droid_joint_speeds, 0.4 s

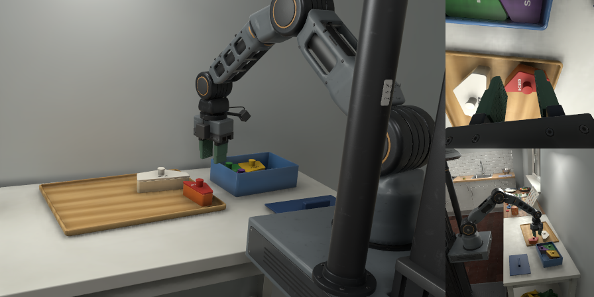R joints -11 44 85 -5 50 -97, 581 89 118, 2 -7 -100, -93 -37 0, 40. Torso joints 531. Base. Camera -546 606 493, 87 -42 -28, -42 -91 7

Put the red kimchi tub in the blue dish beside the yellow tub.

[-0.02, -0.01, 0.04, 0.16, 0.00, -0.13, 0.58, 0.000, 0.000, 0.000, 0.000]
